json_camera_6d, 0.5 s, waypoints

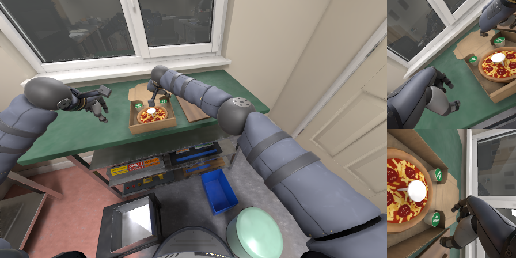R -165 -184 684, 26 13 96, -90 -32 29, 46, tips 15 6 124, 15 89 125, 6 44 74, -10 40 66, -22 39 60. L -351 -56 514, -5 57 82, 28 80 -53, 19, tips 15 -23 124, 15 -71 125, 6 -44 74, -10 -40 66, -21 -39 60. Base. Head 0 46. Camera 443, 0 -70 -72
{"right": {"position": [-0.165, -0.184, 0.684], "rotation": [-0.342, 0.939, -0.037, -0.903, -0.317, 0.291], "gripper": 0.046, "thumb": [0.015, 0.006, 0.124], "index": [0.015, 0.089, 0.125], "middle": [0.006, 0.044, 0.074], "ring": [-0.010, 0.040, 0.066], "little": [-0.022, 0.039, 0.060]}, "left": {"position": [-0.351, -0.056, 0.514], "rotation": [0.959, -0.204, 0.197, 0.280, 0.798, -0.534], "gripper": 0.019, "thumb": [0.015, -0.023, 0.124], "index": [0.015, -0.071, 0.125], "middle": [0.006, -0.044, 0.074], "ring": [-0.010, -0.040, 0.066], "little": [-0.021, -0.039, 0.060]}, "base": [0.000, 0.000, 0.000], "head": [0.000, 0.800]}

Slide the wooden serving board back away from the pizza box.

{"right": {"position": [-0.134, -0.180, 0.668], "rotation": [-0.611, 0.780, -0.134, -0.749, -0.515, 0.417], "gripper": 0.070, "thumb": [0.016, -0.012, 0.122], "index": [0.016, 0.106, 0.123], "middle": [0.006, 0.044, 0.075], "ring": [-0.010, 0.040, 0.065], "little": [-0.021, 0.039, 0.060]}, "left": {"position": [-0.326, -0.056, 0.519], "rotation": [0.959, -0.204, 0.197, 0.278, 0.813, -0.511], "gripper": 0.017, "thumb": [0.015, -0.024, 0.124], "index": [0.015, -0.070, 0.125], "middle": [0.006, -0.044, 0.074], "ring": [-0.010, -0.040, 0.066], "little": [-0.021, -0.039, 0.060]}, "base": [0.000, 0.000, -0.001], "head": [0.000, 0.800]}
